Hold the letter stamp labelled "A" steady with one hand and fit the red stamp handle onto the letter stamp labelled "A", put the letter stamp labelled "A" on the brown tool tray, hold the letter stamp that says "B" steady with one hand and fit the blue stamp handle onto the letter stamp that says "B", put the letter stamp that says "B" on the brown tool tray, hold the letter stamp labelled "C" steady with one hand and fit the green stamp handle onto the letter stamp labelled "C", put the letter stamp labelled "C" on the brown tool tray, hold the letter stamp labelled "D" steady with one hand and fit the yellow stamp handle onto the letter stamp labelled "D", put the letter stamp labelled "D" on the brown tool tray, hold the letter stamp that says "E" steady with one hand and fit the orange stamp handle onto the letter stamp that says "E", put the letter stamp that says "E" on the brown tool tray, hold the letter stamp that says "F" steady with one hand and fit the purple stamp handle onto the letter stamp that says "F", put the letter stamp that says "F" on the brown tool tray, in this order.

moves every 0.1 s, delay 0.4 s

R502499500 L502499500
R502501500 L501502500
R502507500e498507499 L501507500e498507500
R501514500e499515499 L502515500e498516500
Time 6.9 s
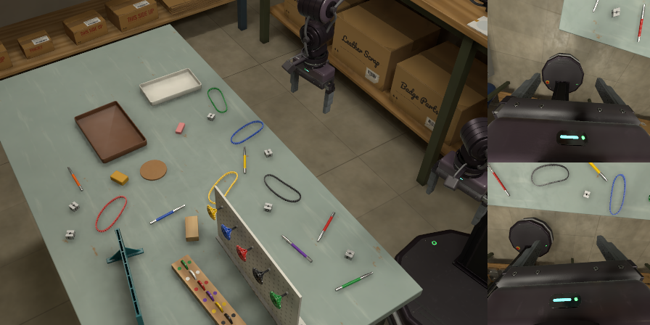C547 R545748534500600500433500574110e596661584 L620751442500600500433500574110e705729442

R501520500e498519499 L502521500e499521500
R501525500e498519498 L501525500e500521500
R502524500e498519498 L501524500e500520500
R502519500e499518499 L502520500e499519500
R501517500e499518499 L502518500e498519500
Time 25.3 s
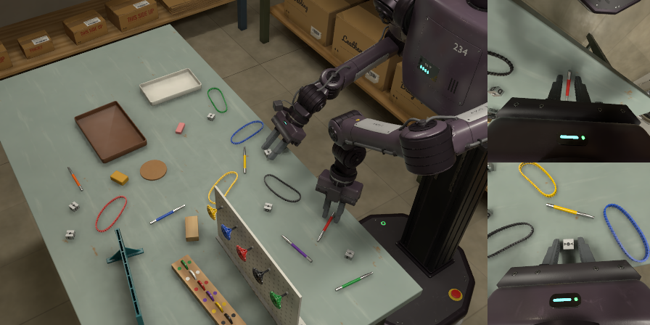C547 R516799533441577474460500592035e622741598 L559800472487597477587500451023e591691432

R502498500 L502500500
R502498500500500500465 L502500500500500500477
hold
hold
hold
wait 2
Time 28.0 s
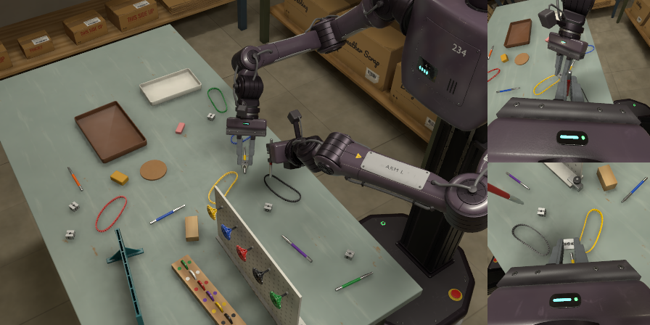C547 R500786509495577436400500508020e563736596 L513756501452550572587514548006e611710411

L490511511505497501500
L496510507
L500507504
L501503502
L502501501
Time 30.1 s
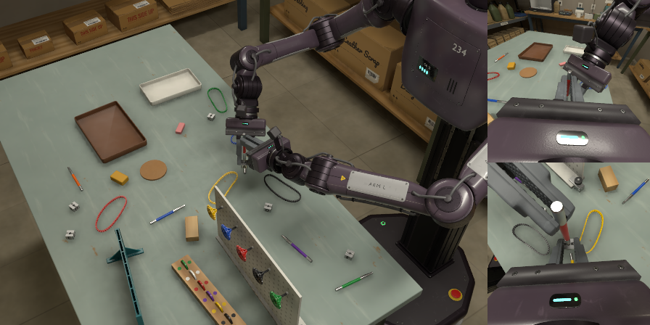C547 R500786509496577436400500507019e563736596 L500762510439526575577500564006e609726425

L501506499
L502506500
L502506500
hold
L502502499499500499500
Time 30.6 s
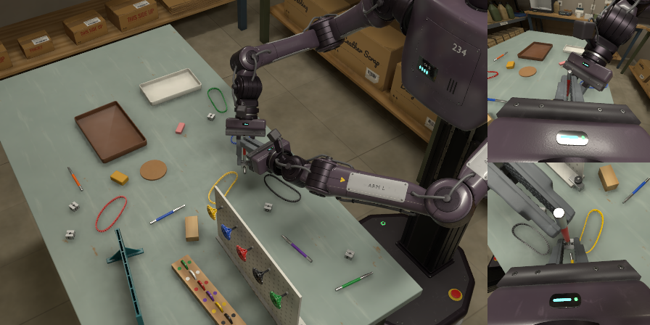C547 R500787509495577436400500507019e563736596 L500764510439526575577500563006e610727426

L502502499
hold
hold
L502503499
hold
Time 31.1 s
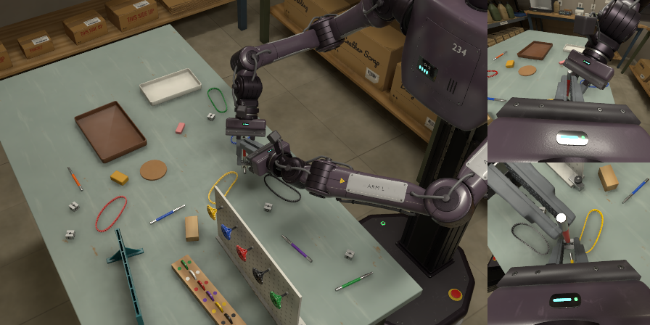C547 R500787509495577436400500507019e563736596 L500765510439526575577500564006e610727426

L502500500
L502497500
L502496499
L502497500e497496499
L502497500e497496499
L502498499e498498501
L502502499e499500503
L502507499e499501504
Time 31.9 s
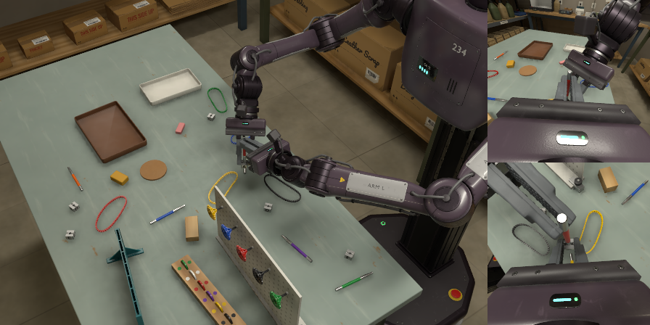C547 R500786509495576436400500507019e563736596 L500765510439527574577500564006e609727426

L502506499
hold
hold
L502501499
L502498499499499500517
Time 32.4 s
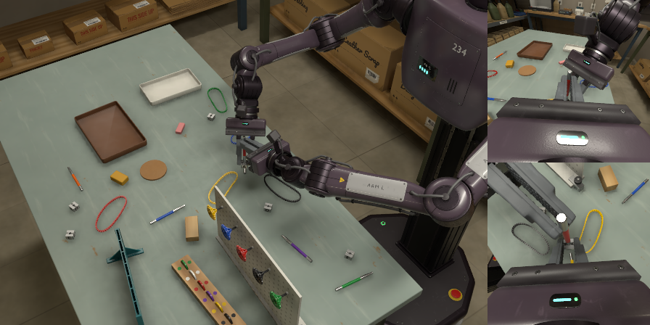C547 R500787509495577436400500507019e563736596 L500765510439526575577500563006e609726426

hold
hold
hold
hold
hold
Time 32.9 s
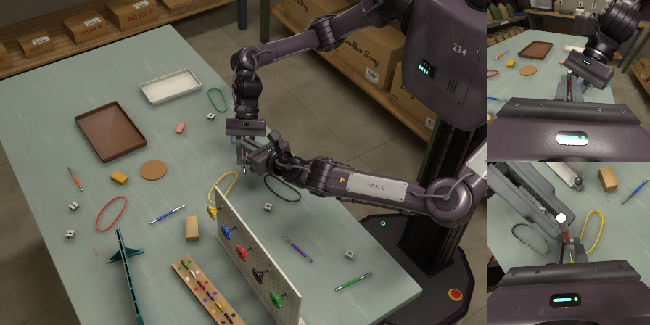C547 R500786509495577436400500507019e563736596 L500765510438526574577500564006e609726426

hold
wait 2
R497496507 L504498496
R492491515 L508496492
R487487524e489482512 L512493488
R483484528e485472518 L514489486
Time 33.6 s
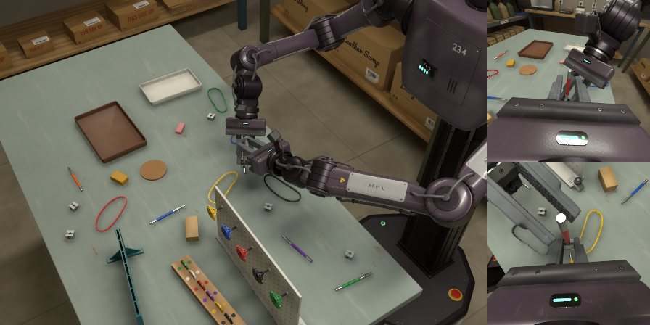C547 R500786509495577436400500507019e563736597 L500765510438527574577500564023e609726426

R485485525e486472516 L513484485
R490489519e490478511 L512481487
R495494509e494489505 L508483492
R499497503 L504485497
L502491500
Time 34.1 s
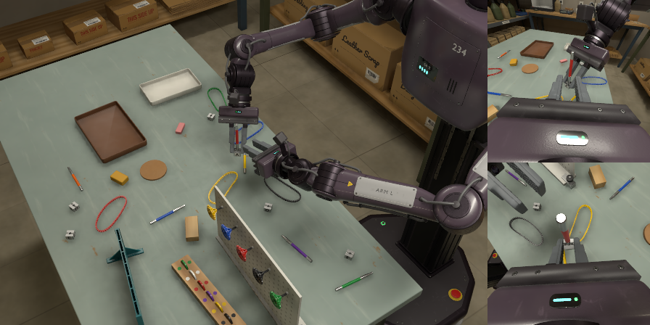C547 R494781519495577436400500507019e560728602 L504763505438527574577500564023e614726420

L501496500
hold
hold
hold
B503496500
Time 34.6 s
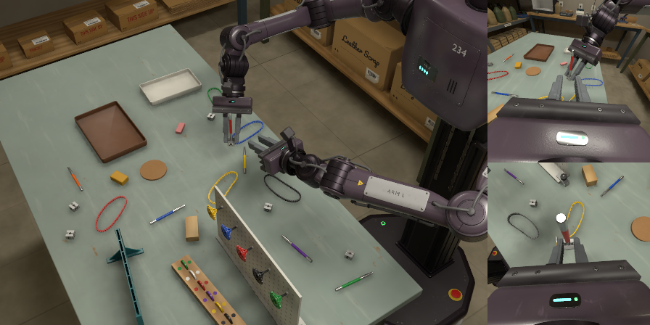C547 R490779524495577436400500507019e557722606 L507755502438527574577500564023e617723414

B508489500
B513482500
B518475500
B523468500
B528462500
B532458499
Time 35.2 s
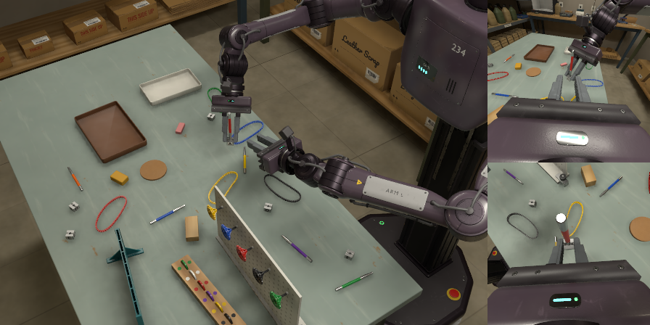C547 R489778524495577436400499507019e555722607 L505754502438526574577500564023e614723416

B534454499
B536450500
B538447500
B540446499
B540446499
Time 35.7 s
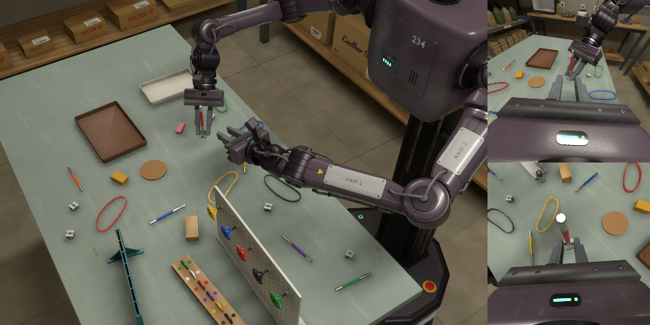C547 R466779533495577436400500507019e533722615 L483755511438527574577500564023e592723424

B540446500
B538448500
B536450500
B533454500
B530459500
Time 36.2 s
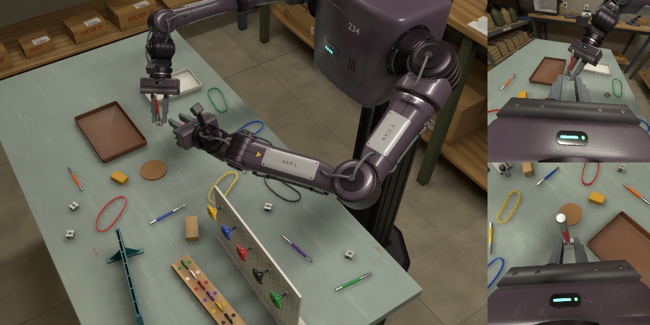C547 R432779547495577436400500508019e500722629 L449755525439527574577500564023e558723437

B527464499
B523469500
B518476500
B512483500
B506491500
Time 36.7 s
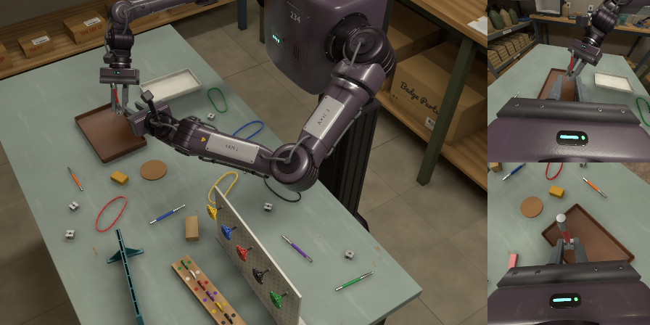C547 R401779559495577436400500507019e469722641 L418755537439527574577500564023e528723449

hold
hold
hold
R500500500
hold
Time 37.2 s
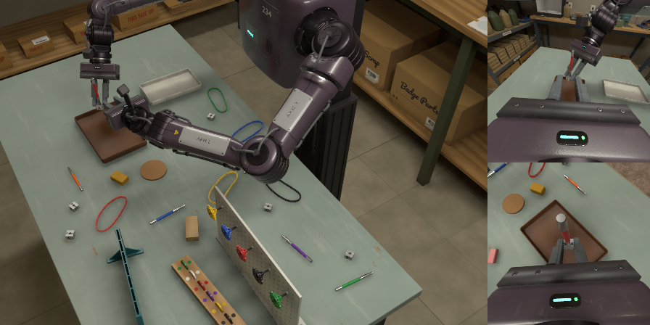C547 R387779564495577436400500507019e455722647 L404755543439527574577500564023e514723454

hold
hold
hold
hold
hold
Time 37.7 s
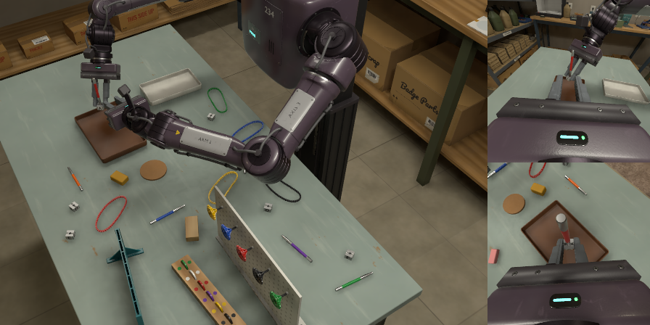C547 R388779564495577436400500508019e455722646 L404755542439527574577500564023e514723455

R495505503500498500500
R488511505500496500500
R483518505500494500500e479496483
R481525506500493500500e475496477
R484525505500495501500
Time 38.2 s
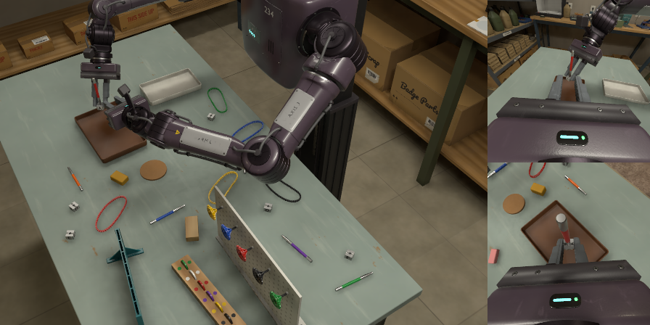C547 R388779564495577436400500508019e455722646 L405755542438527574577500564023e514723455

R491522500501497501500
R498516499
R501511498
R502507499
R502503499
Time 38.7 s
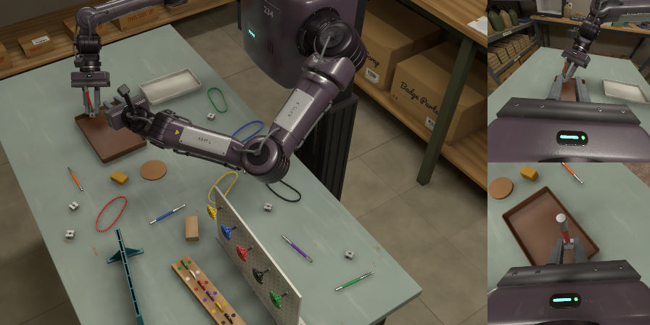C547 R379790567502576435400500497019e446722637 L404755542439527574577500564023e514723455

R501501500
R502501500
hold
hold
hold
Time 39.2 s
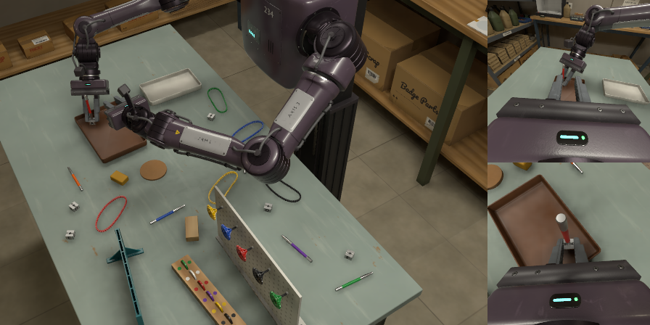C547 R378797566502577436400500496019e444723633 L405755542439527574577500564023e514723455

hold
hold
R502498500
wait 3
R502499500
R502501500
R502502500
R501502500
R502502500
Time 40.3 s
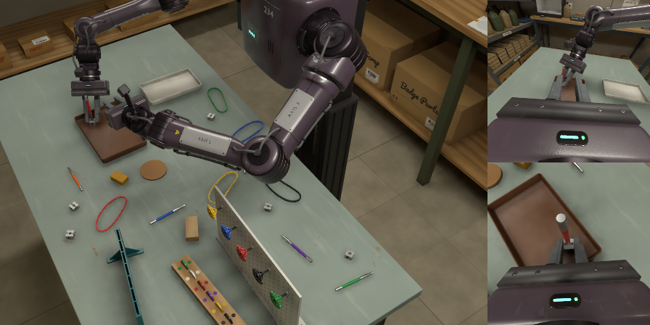C547 R378797566502577436400500496019e444724633 L404755542439527574577500564023e514723455

R502498500
hold
hold
hold
hold
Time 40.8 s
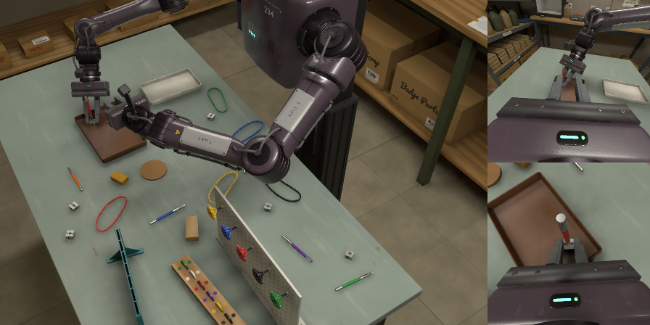C547 R378798566502577436400500496019e444724632 L405755542438527574577500564023e514723455

hold
R502499500500500500515
hold
hold
hold
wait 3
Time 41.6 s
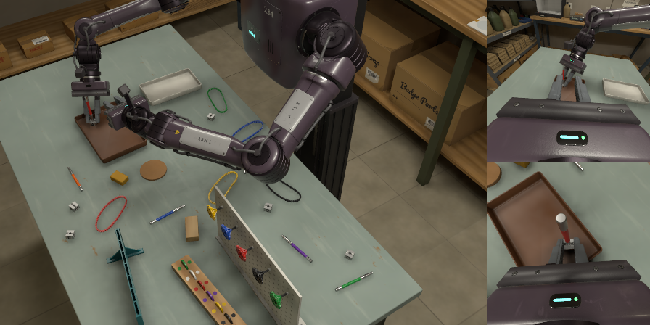C547 R378798567502577436400500496019e444724633 L404755542439527574577500564023e514723455

hold
R501494503 L504493494500499495500
R501489507 L508486487500498489500
R502481511 L513481477500497480500
R502474511500501500500e500485514 L518479468501495472500
R502466503500503500500e501483516 L521483460500492466500
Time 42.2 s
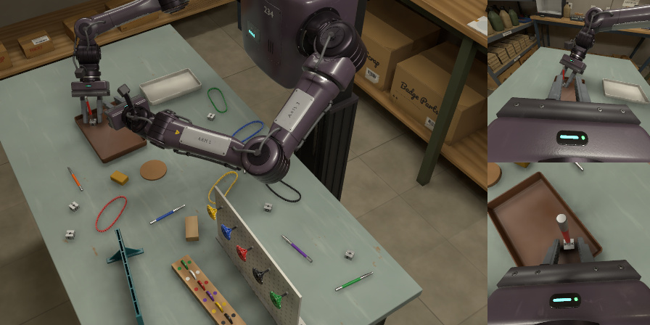C547 R378798566502577436400500496034e444724633 L404755542439527574577500564023e514723455

R503460492500505500500 L524490455498490461500
R503458475499507500500 L526500452496487460500
R504459461499509500500 L527509451495484461500e487470498
R505464451500510500500 L527518451493482462500e485468501
R505469446500512500500 L527525451490480463500e482464505
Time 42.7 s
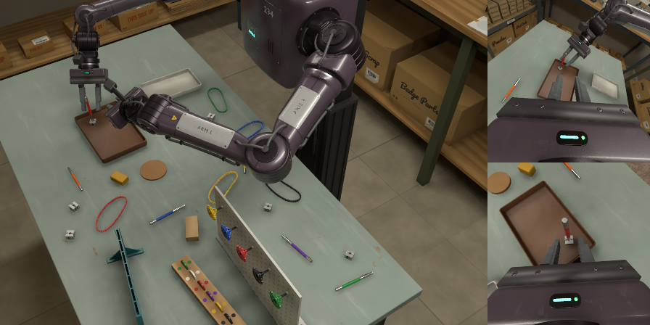C547 R378784570500577436400500499034e446716642 L413746526451555568560464572023e514708445

R505477442500513500500 L527533451488479465500e480460508
R505484440500513500500 L527539451486478468500e479465513
R505492439500513500500 L525544453484478472500e476476519
R505498439499514500500 L522548458484479476500e473485526
R506507439499514500500 L520549464485482481500e475502527
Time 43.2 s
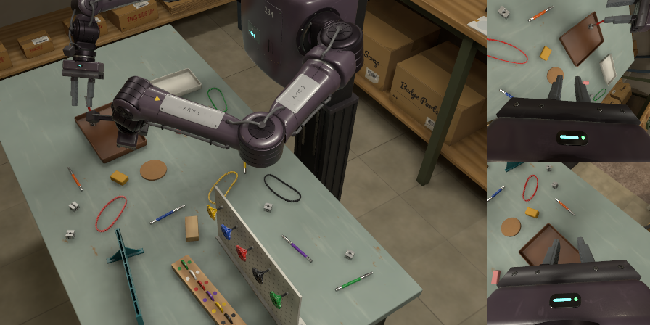C547 R379766548489577437401500517034e445719638 L426753501481584550506450587023e510695444

R506514441500513501500 L516546471487486486500e479515528
R506523444500512501500e504518453 L512540480491490490500
R505530449500512500500 L508529488494494495500
R505535457500510500500 L506517495496498498500
R504536465500508501500 L503508499
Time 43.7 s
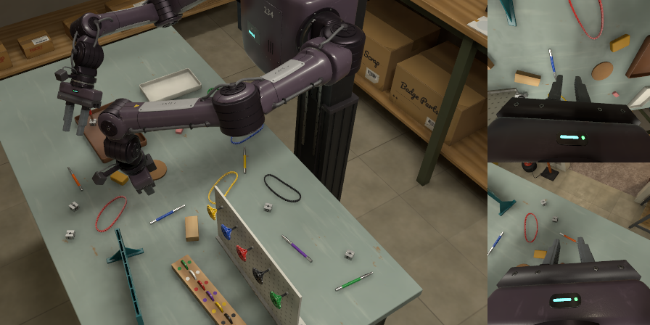C547 R381765511472577442410501544034e439730611 L439781476515597521449489585023e497686456

R502533476500506501500 L502503501500500500500
R500526485500504501500
R499517494
R500510499 L502499501
R501504501
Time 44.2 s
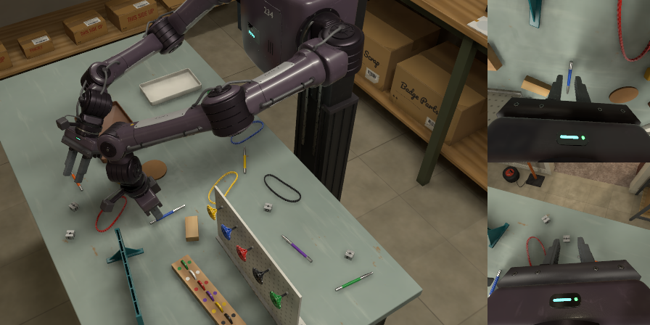C547 R383782486462577449420501560034e443736592 L441793471521597515442500582023e494692461

hold
hold
hold
hold
hold
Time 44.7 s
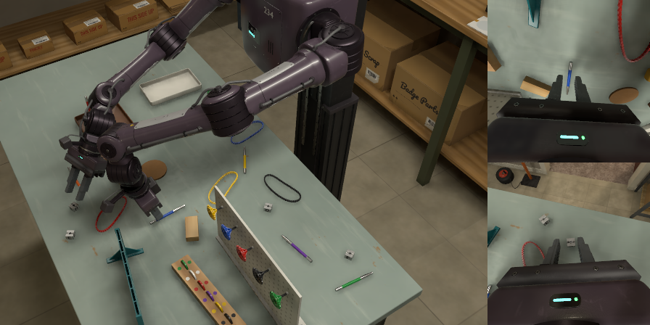C547 R383789483460577450421500562034e444737590 L441793471521597515442500582023e494692461

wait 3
R501499500
hold
R501499500
hold
hold
R500502500 L502501501
R499506499 L502504501
R498510498500499500500 L502508501
R498513498 L502510501
R498514497 L502511501
R498514497 L502510501
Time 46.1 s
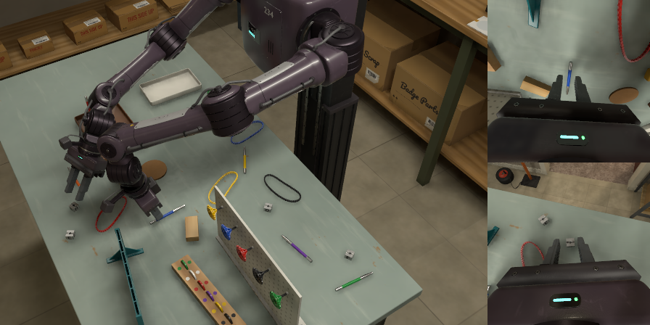C547 R382790483460577449422500562034e444737590 L441793471521597515442500581023e494692462

R499510498 L502508501
R500506499 L502505500
R501502500
hold
hold
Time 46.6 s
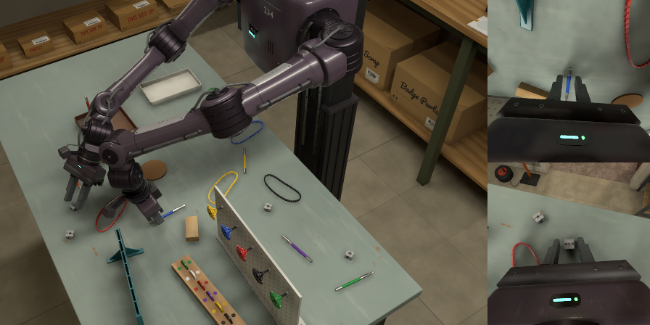C547 R380798481461577449421500561034e444736586 L441800471521597515442500582023e493697465

R501499501500500500466 L502499500500501500477
hold
hold
R501499500
hold
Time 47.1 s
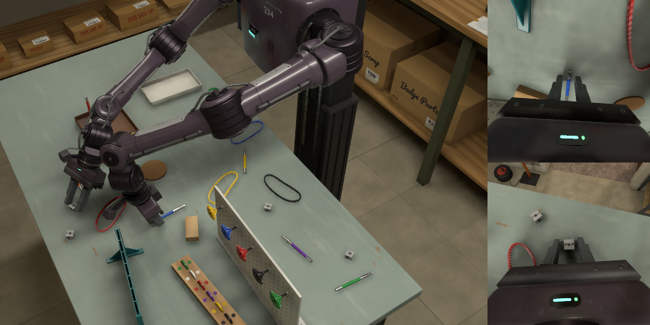C547 R380799481461577449421500561034e445736585 L441801471521597515443500582023e492697465

hold
hold
hold
R502494502 L502494502500500501500
R502488505500499501500 L500487505502502502500
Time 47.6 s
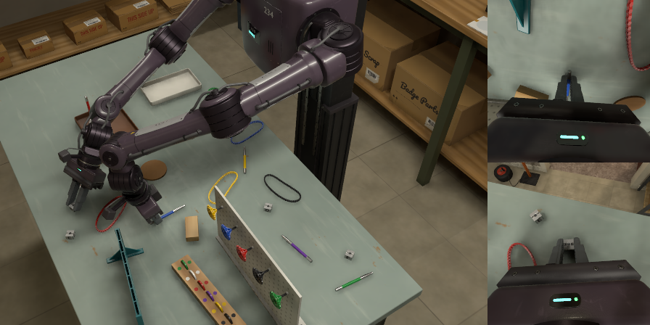C547 R380799481461577449421500561020e445736585 L441801471521597515443500582006e492697466

R504482514500496501500 L496478513506506506500
R508480526500493500500 L490472524510511511500
R511480540500490499500 L484468536514517518500
R513481551500488499500e497494549 L478466546517521524500e517488477
R514482557500486500500e498489554 L474464551518523528500
R515483560500485500500e501485555 L472464553517524531500
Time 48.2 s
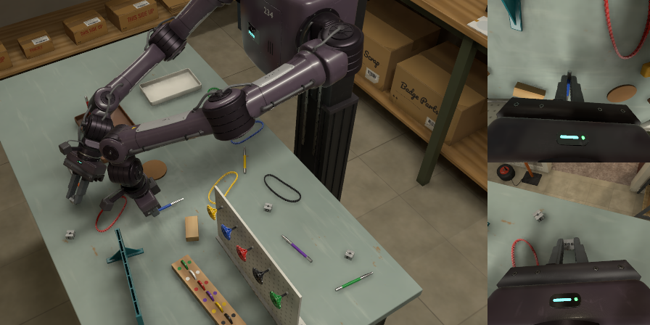C547 R381794485462576448419500558019e444737590 L438794475516597520449491585006e494694461

R516484561500485499500 L472465552514523534500
R516484561500485499500 L472464552512522536500
R516484560500485499500 L473463551510519537500
R515485558500485500500 L473463551507517539500e502512500
R513487547500488500500 L474463551505515541500e498513504
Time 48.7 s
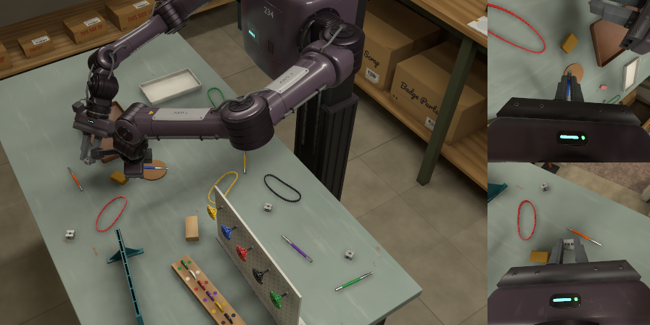C547 R389783518478576440406500534019e445730624 L423773505479584551510450586006e506689447

R510490534500491499500 L474463550504512541500e494517509
R506494521500494499500 L475468546502509538500e489519515
R504496511500497500500 L477475541501506533500e487519519
R503498505 L481487533500503524500e486518521
L486497525500501515500e486515521
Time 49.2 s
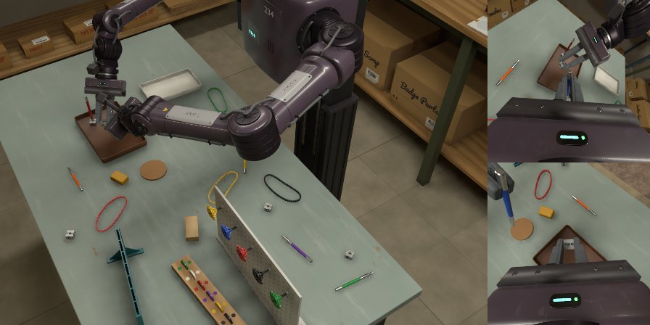C547 R396776546493577436401500511019e449715646 L407753533449548571567472568006e507696447

L491505515
L496509507500500502500
L499507502
L501504501
hold
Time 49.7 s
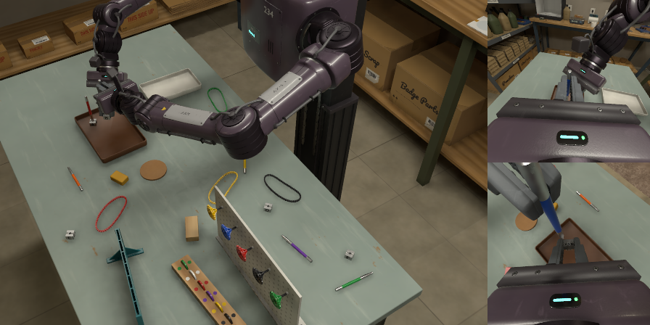C547 R397775549495577436400500508019e450712648 L398746549439527575577500563006e501703455

L502500500
hold
hold
hold
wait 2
L501498498
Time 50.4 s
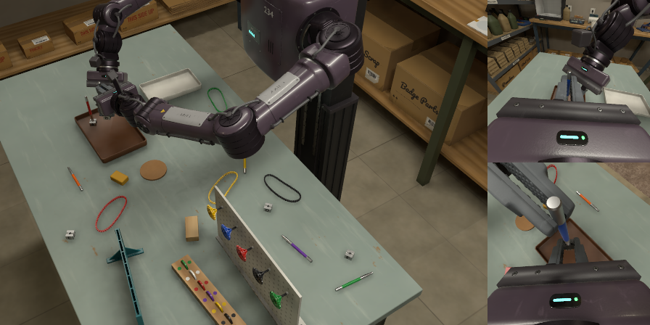C547 R397775549495577436400500508019e450712648 L397750551439526575577500563006e500705458

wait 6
L502501500
L502503501
L502504500
L502504499
L501504499
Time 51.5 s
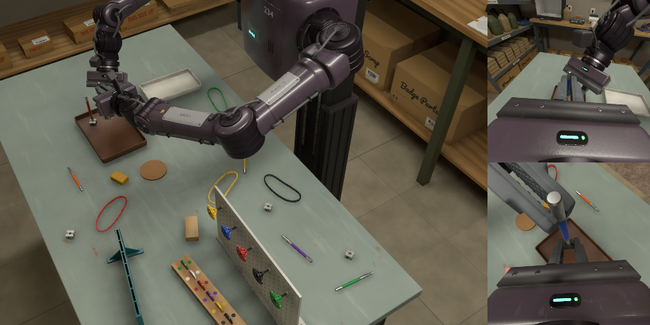C547 R397775549495577436400500508019e450712648 L397749550439526575577500564006e500705458

L501503500
L502503500
L502504500
R501498500 L502505500
L502506499
